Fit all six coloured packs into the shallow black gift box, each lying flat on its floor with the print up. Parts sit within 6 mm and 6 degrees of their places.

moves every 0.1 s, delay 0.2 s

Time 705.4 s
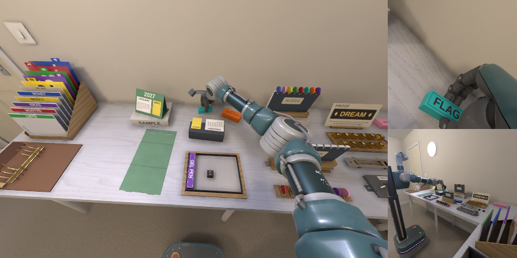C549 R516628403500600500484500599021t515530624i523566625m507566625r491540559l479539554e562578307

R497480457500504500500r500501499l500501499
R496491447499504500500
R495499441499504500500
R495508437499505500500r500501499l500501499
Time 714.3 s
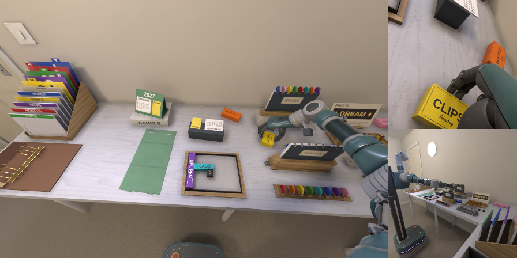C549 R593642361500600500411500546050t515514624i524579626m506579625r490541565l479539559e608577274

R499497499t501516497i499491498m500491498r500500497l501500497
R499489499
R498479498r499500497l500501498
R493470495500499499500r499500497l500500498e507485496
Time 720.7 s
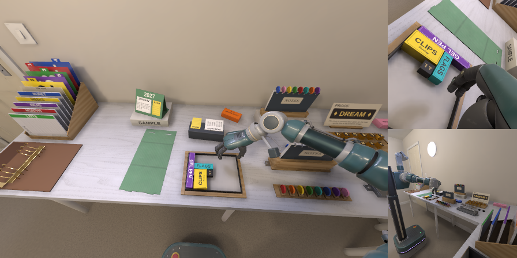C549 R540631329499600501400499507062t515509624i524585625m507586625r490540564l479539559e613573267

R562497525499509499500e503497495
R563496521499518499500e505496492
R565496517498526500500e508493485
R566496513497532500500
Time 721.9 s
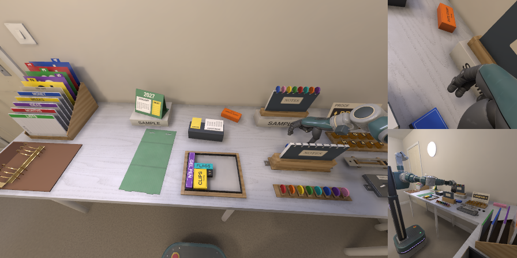C549 R621627348491600496456500590062t515509624i524585625m507585625r490540566l479539559e621566251

R553504497500523501500
R538511497500516500500
R521516498500509500500
R508515499
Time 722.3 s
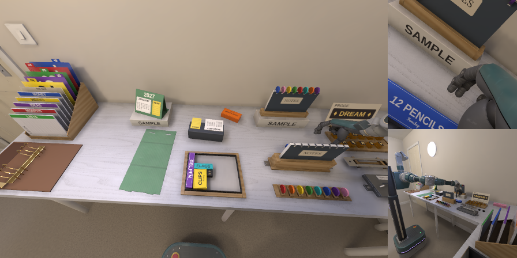C549 R647628347486599499497500600062t515509624i524585625m507585625r490540566l479539559e621566251

R500511499
hold
R498500498
hold
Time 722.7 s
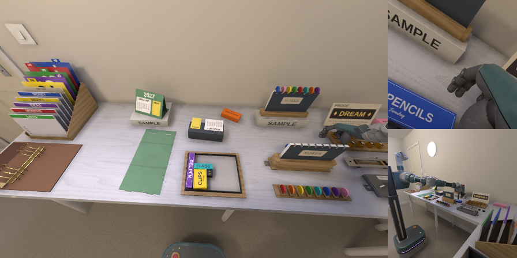C549 R653634347486599500505500600062t515509624i524585625m507585625r490540566l479539559e619569253

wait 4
R498498499
hold
hold
hold
R495506498500499500500
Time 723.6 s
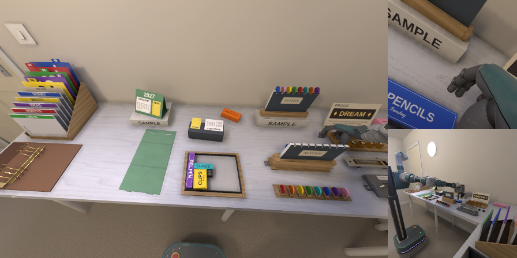C549 R652634346486599500505500600062t515509624i524585625m507585625r490540566l479539559e619569253

R491514497500498500500
R491518497
R493518498
R496517498
R497516498t500503500i500497500m500497500
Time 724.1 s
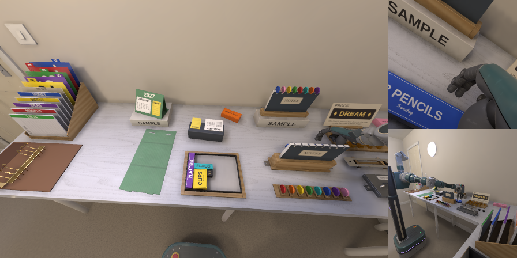C549 R650639346486599500503500600062t515509624i524585625m507585625r490540566l479539559e619571253

R499511499t500505500i500495500m500495500
R499506499t500505500i500495500
R499504498500499499500t500499500i500495500m499496501
Ri500495500m499496501
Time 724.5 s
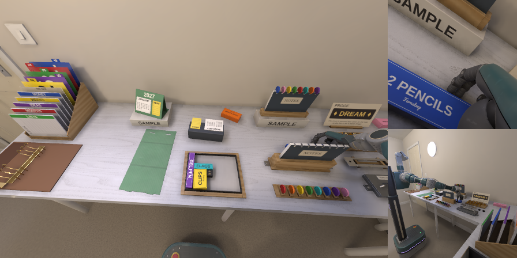C549 R650645346486599501503500600057t515510624i524582625m507583625r490540566l479539559e618574254

Ri500495500m499496501
Ri500495500m500496501
Ri500498500m500496500
Ri500501500m500495500
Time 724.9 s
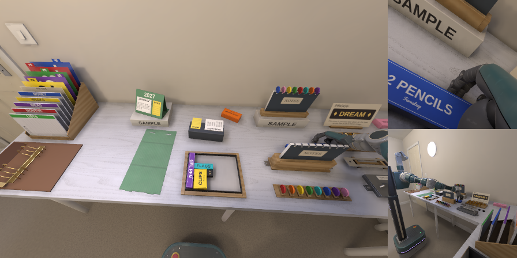C549 R650645347487599502502498600054t515510624i524576625m507581625r490540566l479539559e619574254

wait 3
Rt500502500i500499500m499500501
Rt500511500i500495500m499496500r500500499l500500499
Rt501521498i499490499m499491499r500500497l500500497
Rt502526496i499487498m499487498
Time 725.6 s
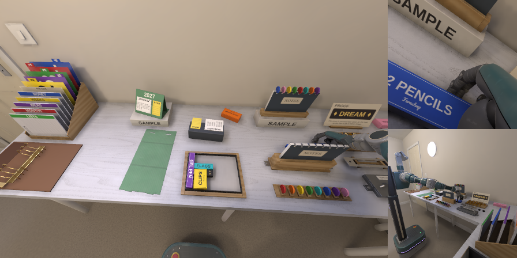C549 R650645347487599502502498600054t515509624i524576625m507580625r490540566l479539559e619574254

R499503497i498486497m499490498r500500497l501501497
R499498499t502525495i498484496m499488498r500500497l501501498
R499491499i498483496l501501498e501494503
R499482501i499484497m500489498r500500497l500500498
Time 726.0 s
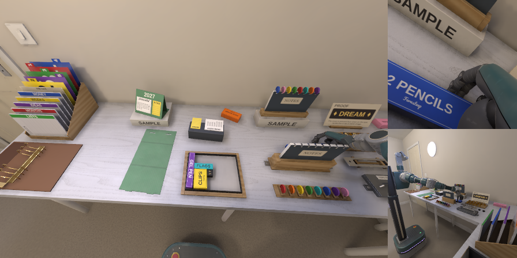C549 R650645347487599502502499600047t515514624i524575626m506577624r490540563l479539556e619574255

R497474502500501500500
R487476504r500500497l500500498
R475481505
R458485509500500501500
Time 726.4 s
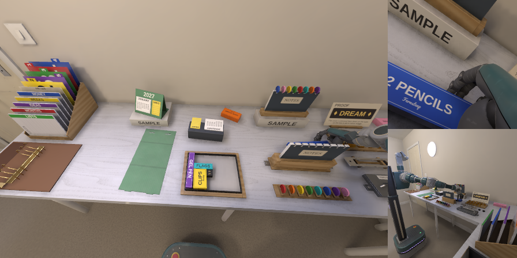C549 R650640347487599500503500600046t515514624i524574626m506575625r491540559l479540554e619570253

R445487512500501501500t502526495r499501499l500501499
R437488514500501501500
R435488514500501502500
R435488511r500501499l500501499e499494505
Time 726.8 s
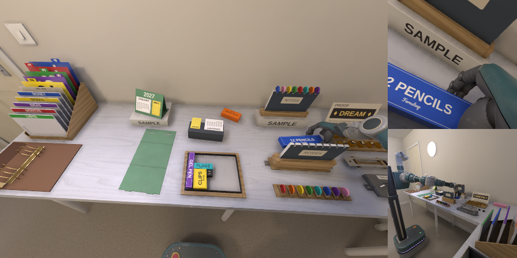C549 R635633351486599500503500600046t515514624i524574626m506575625r490540558l479541552e621566250

R435488508501501502500
R435488502501502502500
R434489497500502502500m500490498r500502499
R435488490500502502500
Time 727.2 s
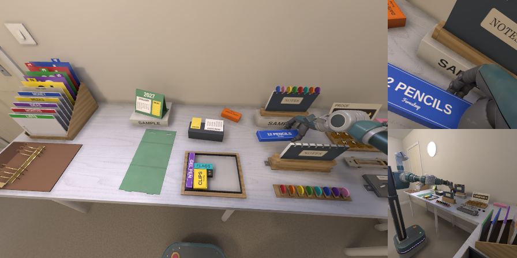C549 R609629356485599501504500600046t515514624i524574626m506575625r490542556l478542551e621564251

R436488485
R439488478500501502500
R440489473500501503500e500498501
R442490469500502502500e499499503
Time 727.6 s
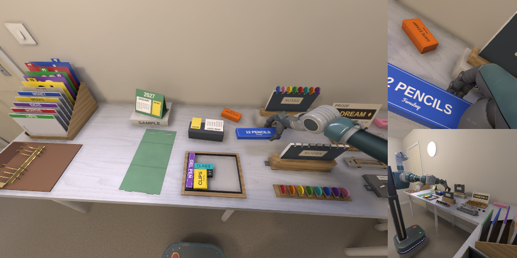C549 R582625353483599502507499600046t515514624i524574626m507576625r490543556l478542551e621564252

R443493468500502502500e498501506
R445501468
R450509470500501502500
R461519477
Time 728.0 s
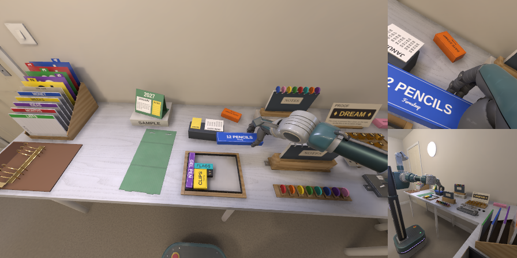C549 R558621342481598503509499600046t515514624i524574626m507576625r490543556l478542551e620564254

R473526483
R485526490
R493521495
R498512498
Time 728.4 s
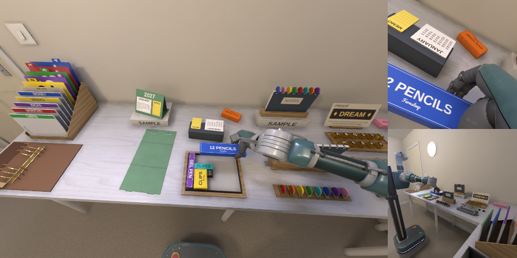C549 R542628332479598503510499599046t515514624i524574626m507576625r490543556l478542551e618570259

hold
hold
hold
hold
